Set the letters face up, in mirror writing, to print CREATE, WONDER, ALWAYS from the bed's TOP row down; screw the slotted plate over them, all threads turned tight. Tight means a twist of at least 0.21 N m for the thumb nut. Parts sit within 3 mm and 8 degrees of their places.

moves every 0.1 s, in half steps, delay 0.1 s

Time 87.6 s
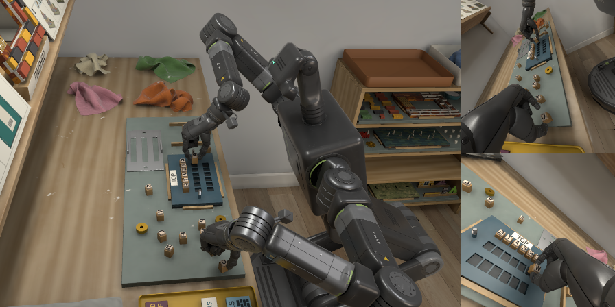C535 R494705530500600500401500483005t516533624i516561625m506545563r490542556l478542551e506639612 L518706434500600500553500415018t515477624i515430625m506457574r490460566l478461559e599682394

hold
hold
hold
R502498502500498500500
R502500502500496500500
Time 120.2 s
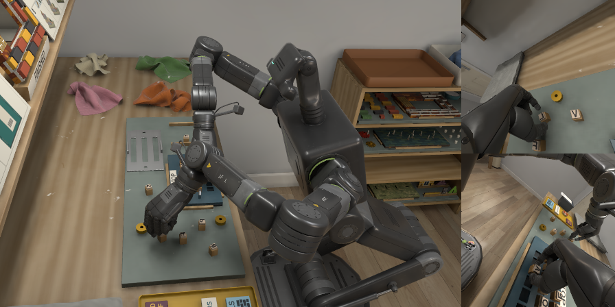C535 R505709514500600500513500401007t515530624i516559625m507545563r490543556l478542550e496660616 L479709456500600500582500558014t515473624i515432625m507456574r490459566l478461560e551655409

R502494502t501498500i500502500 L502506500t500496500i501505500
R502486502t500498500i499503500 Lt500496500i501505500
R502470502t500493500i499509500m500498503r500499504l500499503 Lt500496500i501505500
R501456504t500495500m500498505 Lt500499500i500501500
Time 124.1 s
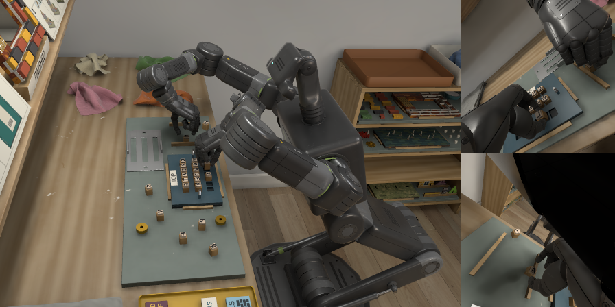C535 R485706565500600500600500509019t515523624i515571626m507544574r490541566l479539560e498668623 L504707526500600500598500518005t515468624i516440625m507455563r490457556l478459551e527636455

L500498500
L500500500
L500504498
L502506498
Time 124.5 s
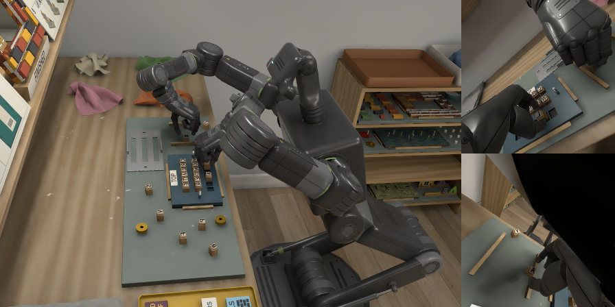C535 R485706565500600500600500509019t515523624i515571626m507544574r490541566l479539560e498668623 L503707526500600500598500518005t515468624i516440625m507455563r490457556l478459551e526636455

L502506498
L502508500
hold
L502502498500498500500
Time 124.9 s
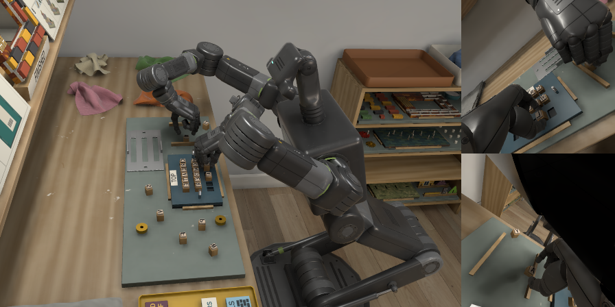C535 R485706565500600500600500509019t515523624i515571626m507544574r490541566l479539560e498668623 L503709526500600500598500518005t515468624i516440625m507455563r490457556l478459551e526637455

hold
hold
hold
R504516499500502500500t500505500i500494500e502500502 Lt501493498i501506498
R504532499e502498502 L502500498t500499500i500501500
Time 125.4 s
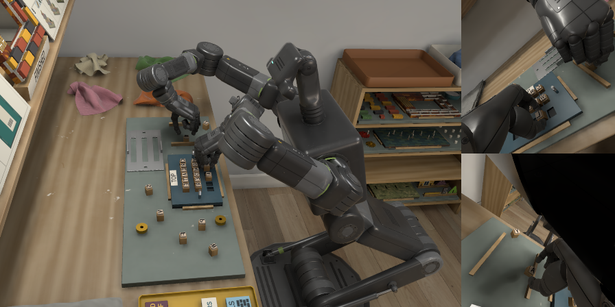C535 R485706565500600500600500509019t515523624i515571626m507544574r490541566l479539560e498668623 L503709526500600500598500519005t515468624i516440625m507455563r490457556l478459551e525637456

R504530499t500505500i500494500e502498502 Lt500501500i500499500
R502516498t500504500i501494500 L502498498t500502500i500499500
Rt500504500i501494500 L502492498t500502500i500498500
R502502498t500504500i501494500 L502486498t500503500i500497500
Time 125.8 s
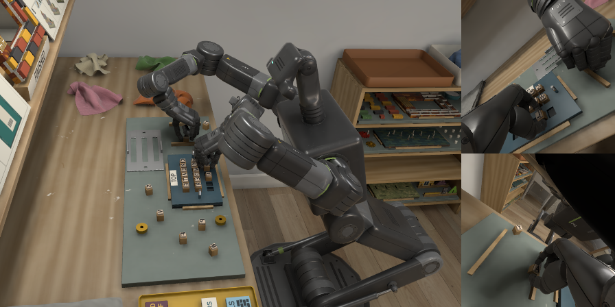C535 R485711565500600500600500508010t515529624i515564626m507544575r490541566l479539560e498667624 L503709526500600500598500519008t515470624i516438626m507455563r490457556l478459551e525637456

R502498498t499505500i500496500 L502472498t500507500i499492500m500502503r500501502l500500502
Rt500504499i500495498m500500499r500500499 L500456498t500506500m500501503r500502506l500501503
Rt500509497i501490496m500500497r500500497l500501498 L490448486502498500500m500501508l501502506
R502492498t501513496i502486495l501500497 L477450472502496500500m500501507r500501503l501502505
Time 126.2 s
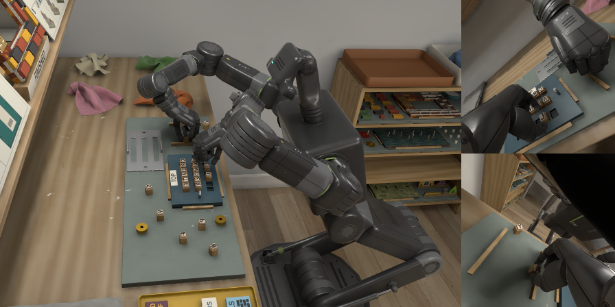C535 R485712565500600500600500508006t515531625i515561626m507544574r490541566l479539560e498668624 L503704526500600500598500519016t515475624i515431626m507456565r490459558l478459553e527635455

R502474498t502513496i502488496m500500497r500500497l501501497 L458468450500492500500m499500507r500500502l500500503
R503452496500502500500t502514496i502487496m500500497r500500497l501501497 L443486431500488500500m499500502r500500502l500500502
R505440493500512500500m500500497 L429498416500484500500m500500502l500500502e513522439
R508440489500526500500m500500497r500500497l500500498 L421498407500484500500m500500502r500500502e515526438
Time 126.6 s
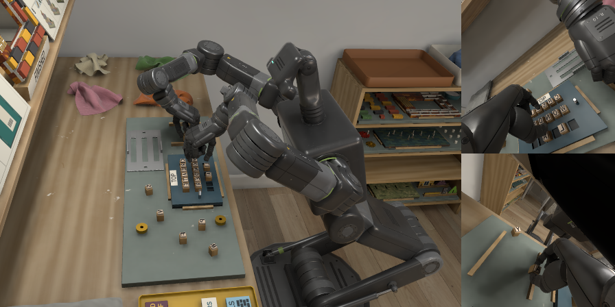C535 R485707565500600500600500508005t515531624i516559625m507544571r490541562l479540556e498666624 L495698517500600500597500524018t515477624i515429626m506457572r490459563l478460557e530636445

R511448482500548500500m500500497r500500497l500500498e516474513 L415496404500482502500r500500502e514528444
R514460476500566500500 L417498404500482502500l501500501e511530451
R517476471500580500500m500500497r500501497l500501498 L422500411500484502500r500500502e509526461
R520490467500588500500 L433502421500486502500e505524470
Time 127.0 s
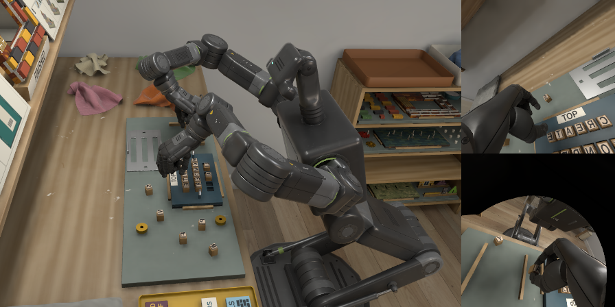C535 R487697561500600500598500478005t515531624i516559625m507544567r490541559l479540553e502661626 L479698498500600500594500535018t515477624i515429626m506457574r490460565l478461559e533642434

R520498465500594500500m500500497r500501498l500501498 L450518440500490500500e500524478
R521498463500596500500e538508551 L465532459500492500500
R521498463500594502500e540504548 L483526479
R521500463498594502500m500501498r500501499l500501499e543494542
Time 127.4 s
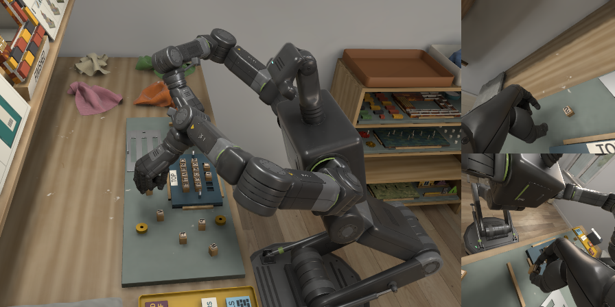C535 R490696555500600501565501424005t515531624i516559625m507544564r490542557l478541551e509660636 L468701485501600501591499542018t515477624i515429626m506457574r490460566l479461560e534646429

R520500465498596502500e547478535
R520496465498594502500
R522498465500592502500
R520500465500588500500
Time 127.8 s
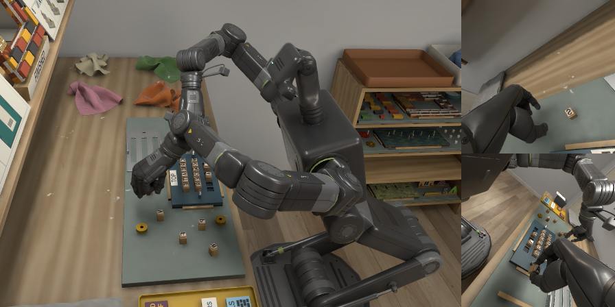C535 R494696548500600500506500400006t515531624i516559625m507545562r490543556l478542551e517656643 L467703485500600500590500543018t515477624i515429626m506457574r490460566l479461560e534647429

R518498467500586500500e520434477
R518498467498586500500
R520498467500586500500e497432449
R520498467500586500500e472450430
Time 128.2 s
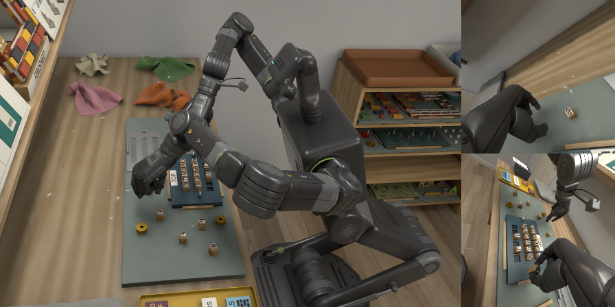C535 R497696541500600501448501414006t515531624i516559625m507545562r490543556l478542551e522644640 L467703485500600500590499543018t515477624i515429626m506457574r490460566l479461560e533647429

R516498466500584502500e454462415
R516498468498582502500e450470406
R515502472498572500500e450480406
R514512480498554500500e459492420
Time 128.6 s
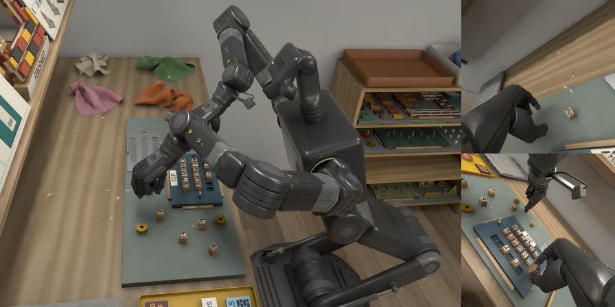C535 R501696535500600501410500456006t515531624i516559625m507545562r490543556l478542551e515635624 L467703485500600500590500543018t515477624i515429626m506457574r490460566l479461560e533647429

R508524487500534500500
R505538495500516500500
R502540500
R504534503
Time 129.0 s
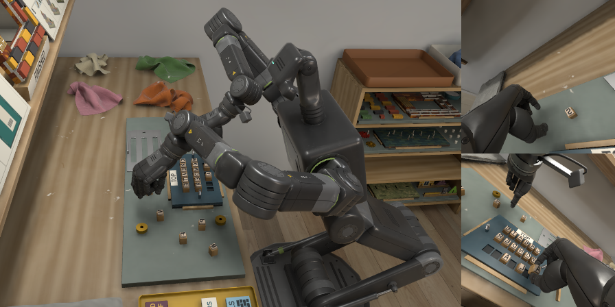C535 R502701532500600500402500483006t515531624i516559625m507545562r490543556l478542550e509634611 L467703484500600501590500543018t515477624i515429626m506457574r490460566l479461560e533647429

R504524501
R502510500500500500500
R502502500
hold
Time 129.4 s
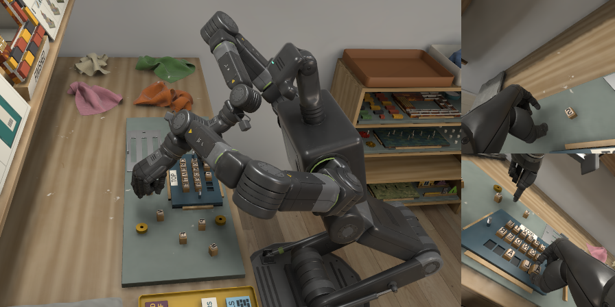C535 R503707532500600500401500483006t515531624i516559625m507545562r490543556l478542551e507636609 L467703484500600501590500543018t515477624i515429626m506457574r490460566l479461560e533647429

hold
hold
hold
R500498502 L502498502
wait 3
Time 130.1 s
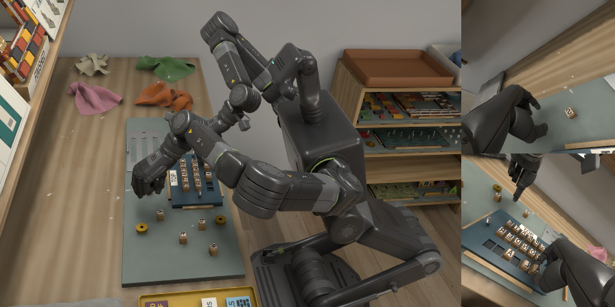C535 R502707532500600500401500483006t515531624i516559625m507545562r490543556l478542550e507636610 L467703485500600501590500543018t515477624i515429626m506457574r490460566l479461560e533647429

R502498498500502500500
R500500498500504500500
R500502498
R500506500
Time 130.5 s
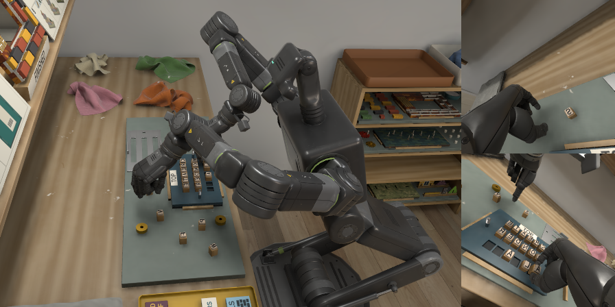C535 R502707532500600500401500484006t515531624i516559625m507545562r490543556l478542550e507636609 L467703485500600501590500543018t515477624i515429626m506457574r490460566l479461560e533647429

R502508500
R502508500
R502504500
hold
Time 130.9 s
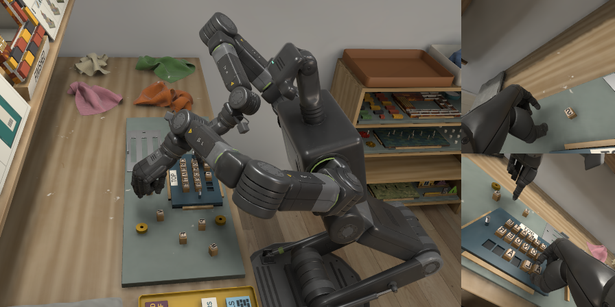C535 R502708532500600500401500485006t515531624i516559625m507545562r490543556l478542550e506637608 L467703485500600500590500543018t515477624i515429626m506457574r490460566l479461560e533647429

hold
hold
hold
R502498500t502510497i502491497 L500498514
R502500500t501503499i501497499 L497498528
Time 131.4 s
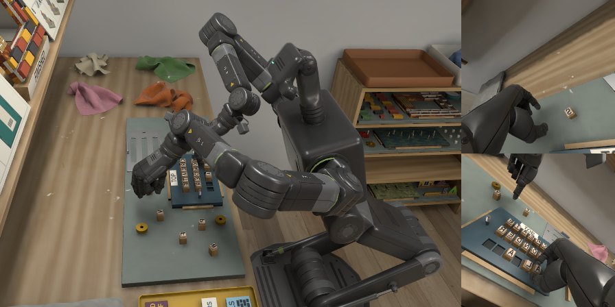C535 R502709532500600500401500485006t515531624i516559626m507545562r490543556l478542550e506637608 L467703485500600501590500543018t515477624i515429626m506457574r490460566l479461560e533647429

Rt500499500i500501500 L493500552
R502498500t500499500 L491500563
R502494500t499498500i499502500 L492510559
R502486500t500498500i500502500 L495518542
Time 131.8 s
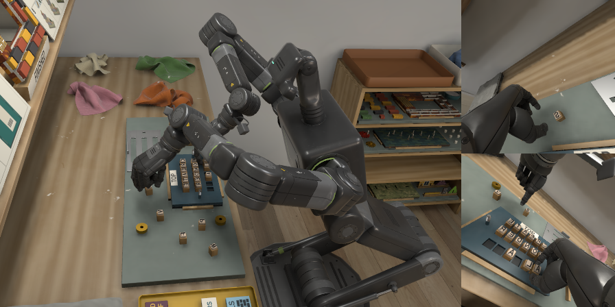C535 R502709532500600500401500485008t515530624i516561626m507545562r490543556l478542550e506637608 L465703493500600500590500543018t515477624i515429626m506457574r490460566l479461560e528647436

R502470500t500494500i499507500m500500502r500499501l500499501 L498514520500500502500
R502456502500498500500t500493500i499509500r500497503l501497503
R501448516500492500500t500496500m500498507r500498506l500499504
R502452537500484500500i500503500m499498508l501498504e520520571
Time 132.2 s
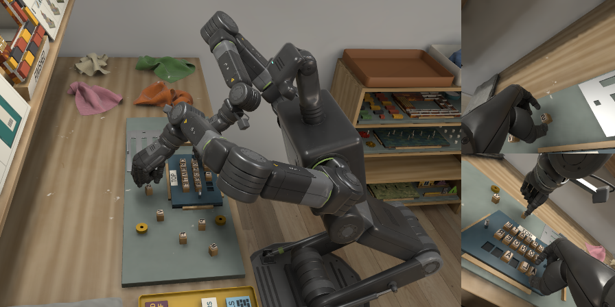C535 R502704532500600500401500484016t515525625i515567626m507545564r490541557l478541552e507636610 L464706499500600500590500543018t515477624i515429626m506457574r490460566l479461560e525647440

R500468567500474500500m499499508r500500503l501499505e523554610
R500488593500464500500r500500502l501499504
R498498613500454500500r500500502l500500504
R498498624500450500500m500500502r500500502l500500502
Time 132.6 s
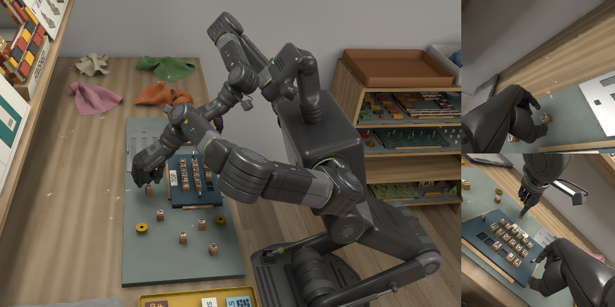C535 R502698544500600500405500468019t515523624i515571626m506543572r490540562l479539557e513644630 L464706499500600500590500543018t515477624i515429626m506457574r490460566l479461560e525648440

R498498628500446500500r500500502
R497500630500446500500r500500502
R497508621502448500500
R497520609502454502500
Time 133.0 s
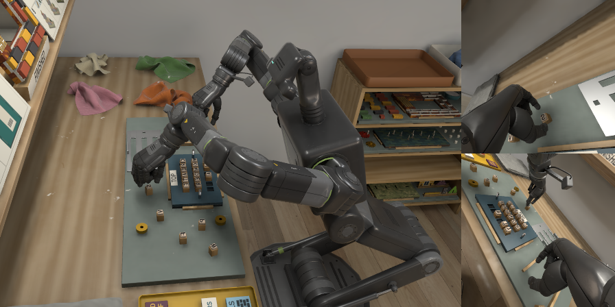C535 R501698569501600499423500436018t515523624i515571626m506543574r490540565l479539559e536671659 L464706499500600500590500543018t515477624i515429626m506457574r490460566l479461560e525648440

R498534583502464502500
R500542559502474500500
R501528529502486500500
R502510511
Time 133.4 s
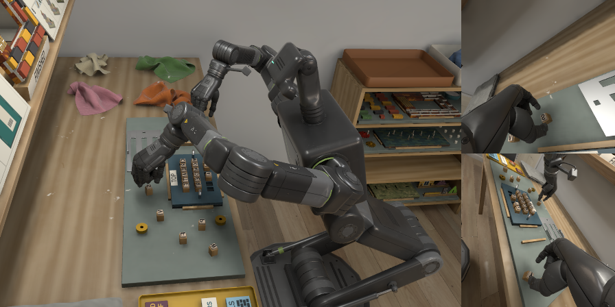C535 R500704587500600499442499419018t515523624i515571626m506543574r490540566l479539559e555685666 L464706499500600500590500543018t515477624i515429626m506457574r490460566l479461560e525648440

hold
hold
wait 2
R503496496
hold
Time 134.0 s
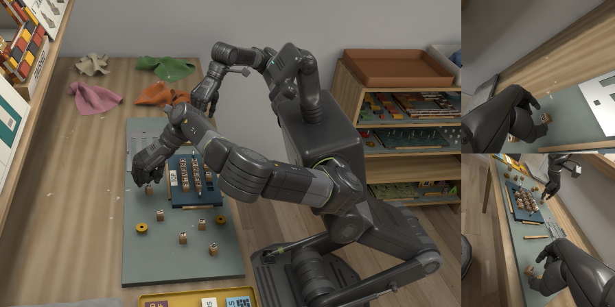C535 R500706589500600500443500418018t515523624i515571626m506543574r490540566l479539559e556686666 L464706499500600500590500543018t515477624i515429626m506457574r490460566l479461560e525648440

hold
hold
L502514498t500495500i500506500e498502502
L504530499e493508505
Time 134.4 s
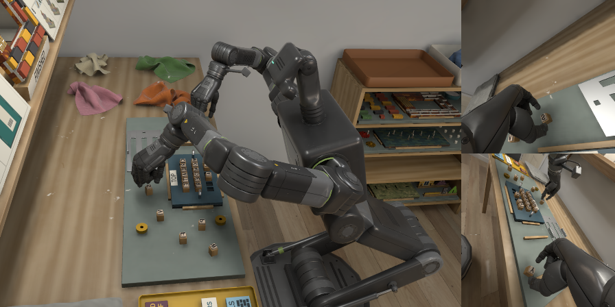C535 R500706589500600500443500418018t515523624i515571626m506543574r490540566l479539559e556686666 L464706499500600500590500543018t515477624i515429626m506457574r490460566l479461560e525648440

L504532499i500507500
L502520498t500496500i500507500
L500504498500500500500t500496500i501507500
L502500498t500496500i501507500
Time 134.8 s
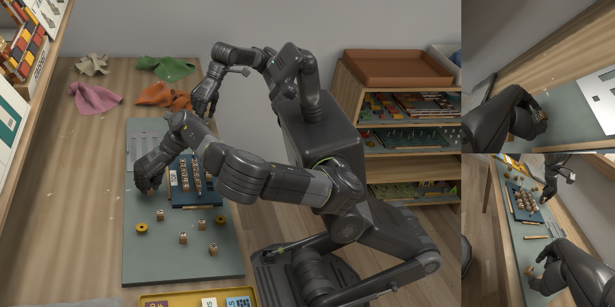C535 R500706589500600500443500418018t515523624i515571626m506543574r490540566l479539559e556686666 L464712499500600500590500543009t515471624i515438626m506457574r490460566l479461560e524649440

Lt500501500i501504499
Lt501496499i501507498m500500499r500500499l500500499
L502498498t501490497i501511496m500500497r500500497l500500497
L502492498t502485496i502512496
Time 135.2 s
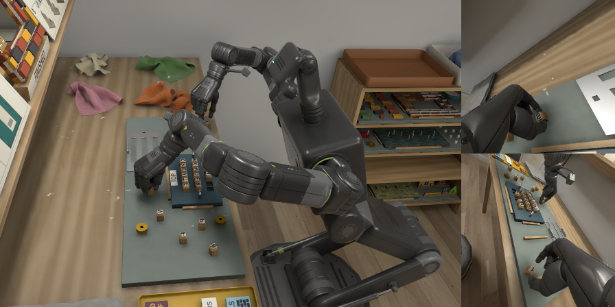C535 R500706589500600500443500418018t515523624i515571626m506543574r490540566l479539559e556686666 L464712499500600500590500543007t515471625i516442626m506457574r490460566l479461559e524649440

L502472498m500500497r500500497
L502450498500502500500t501486496i502512496m500500497r500500497l501499497
L508438499500514500500m500500497
L514440500500528500500m500500497r500500497
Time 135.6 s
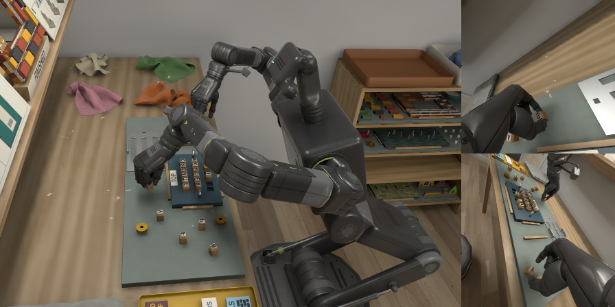C535 R500706589500600500443500418018t515523624i515571626m506543574r490540566l479539559e556686666 L464705499500600500591500542005t515469624i516442626m506456570r490460562l479460556e525648440

L522452500500546500500i502513495m500500497r500499497l500500498e532490459
L531460499500564500500e536502445
L538476501500580500500m500500497r500499497l500500498e536520435
L542488501500590500500e533540429
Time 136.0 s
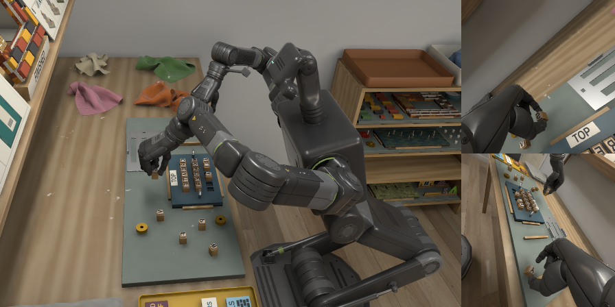C535 R500706589500600500443500418018t515523624i515571626m506543574r490540566l479539559e556686666 L469696500500600500600500507005t515469624i516442625m506456567r490459559l479460553e531646433

L544498504502596500500i502513496m500500497r500499498l500499498e528550434
Re498500500 L544500504502596500500
L542498503500596500500
L542502501500596500500t502487496m500499498r500499499l500499499
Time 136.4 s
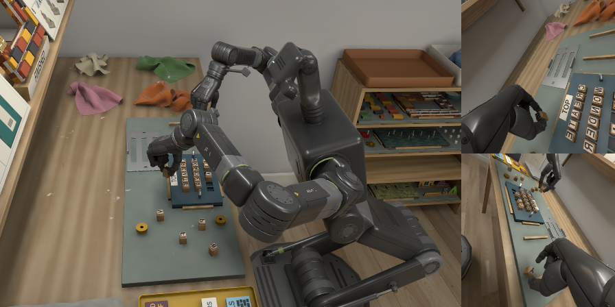C535 R500706589500600500443500418018t515523624i515571626m506543574r490540566l479539559e556686666 L478696501500600500583500445005t515469624i516441626m506456564r490458557l478459551e537654420

L542498501500596498500e492546488
R502498498 L544498502500596498500
L544496504500596500500
L544500504500596500500
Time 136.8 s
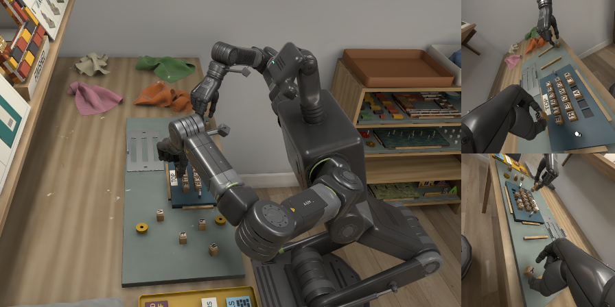C535 R500706589500600500443500418018t515523624i515571626m506543574r490540566l479539559e556686666 L486696501500600500532500405006t515469624i516441626m506455562r490457556l478458551e536664417

L542500503500596500500e462530530
L544500504500596498500e459520539
L544498504500596498500e457514547
L544498504500596500500e456512553
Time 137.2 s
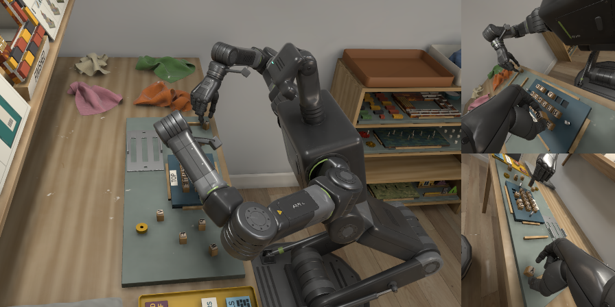C535 R500706589500600500443500418018t515523624i515571626m506543574r490540566l479539559e556686666 L494696502500600500466500406006t515469624i516441626m506455562r490457556l478458551e529670422

L544498504500596500500e457510557
L542500501498594500500e461506558
L538500501498586500500e466502555
L536500502500578500500e473500548
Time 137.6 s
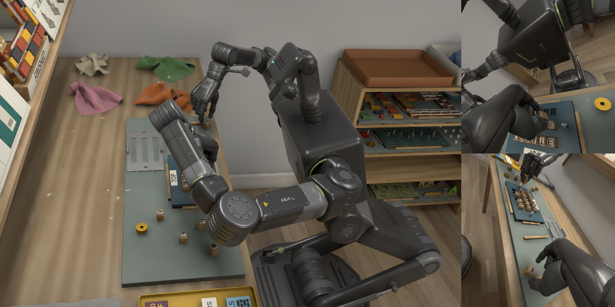C535 R500706589500600500443500418018t515523624i515571626m506543574r490540566l479539559e556686666 L502696503500600500415500447006t515469624i516441626m506455562r490457556l478458551e521673432

L528510501500560500500e482498533
L520520500500540500500e493492517
L511536498498520500500e497502506
L504542499e498514500
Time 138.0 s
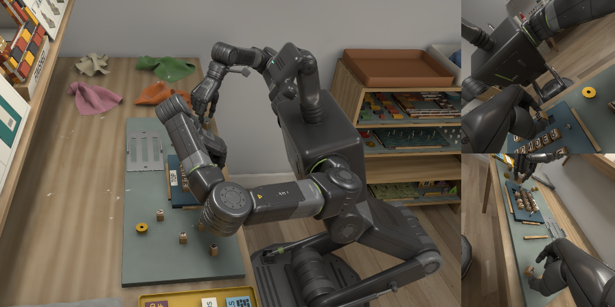C535 R500706589500600500443500418018t515523624i515571626m506543574r490540566l479539559e556686666 L507699504500600500402500482006t515469624i516441626m506455562r490457556l478458551e517672439

L502538500
L502528498
L502512498
L502504498
